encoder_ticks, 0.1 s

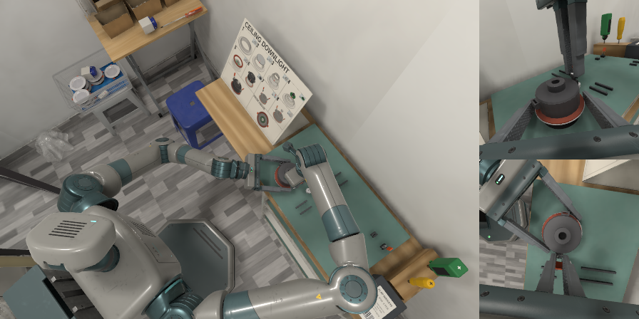R joints 105 38 -101 100 -79 87 -17, 614 -203 108, -1 -1 -100, 97 -22 -1, 15. L joints 41 15 -57 117 16 -56 -150, 621 -147 54, 64 -70 -33, -74 -67 0, 104. Torso joints 644. Base. Camera 312 -281 1141, 20 27 -94, 69 -72 -6
3241,2478,898,3183,1152,3036,1859,15,2511,2217,1395,3378,2228,1410,338,104,644,0,0,2048

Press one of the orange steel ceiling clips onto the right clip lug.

3236,2479,897,3185,1147,3032,1860,0,2511,2217,1395,3379,2228,1412,338,101,644,0,0,2048
